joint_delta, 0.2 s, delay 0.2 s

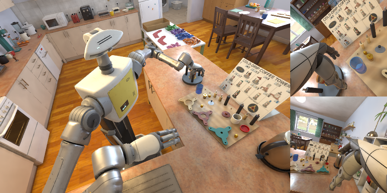R joints 11 70 10 138 -88 45 -158, 410 -167 417, 18 61 -77, 74 43 52, 104, tips 9 -10 133, 25 112 135, 7 113 135, -11 113 131. L joints -28 69 11 130 29 -73 70, 411 590 167, 2 3 -100, -77 -63 -4, 90, tips 10 2 134, 25 -105 136, 7 -104 135, -11 -43 71. Torso joints 882. Base. Camera 529 -396 927, -40 58 -71, 88 45 -13

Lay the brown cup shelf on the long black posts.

R501501502500502501501500t500500500i500500500r500500500 L659485306527440443542513t499507499i500493499m500491500r500500500 T499 B500500500
